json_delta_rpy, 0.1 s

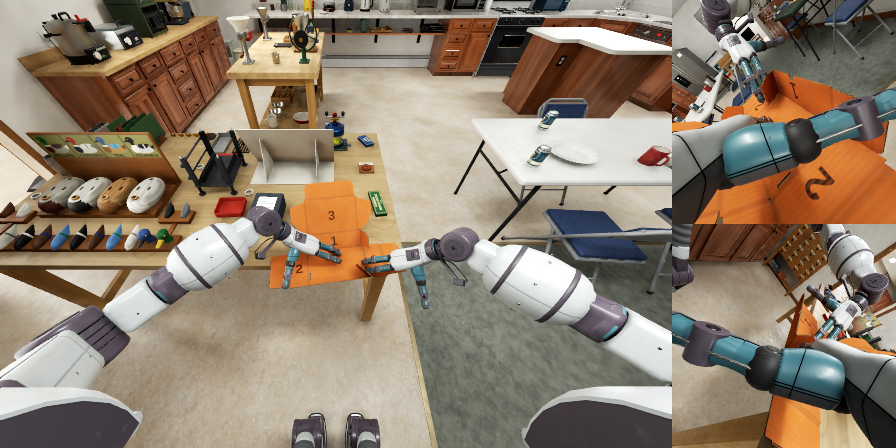R 518 -217 820, 34 1 -94, -3 100 0, 119, tips 154 11 55, 34 162 135, 1 172 140. L 566 104 804, 17 2 -99, 5 100 2, 119, tips 154 -11 55, 37 -174 124, 3 -173 140. Base. Head 0 50. Camera 118 0 1534, 64 0 -77, 0 -100 0

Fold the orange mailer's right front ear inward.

{"right": {"position": {"x": -4.5, "y": 6.4, "z": -0.1}, "index": {"index_x": 0.5, "index_y": -0.9, "index_z": 1.5}, "middle": {"middle_x": 2.1, "middle_y": -1.5, "middle_z": 0.3}}}
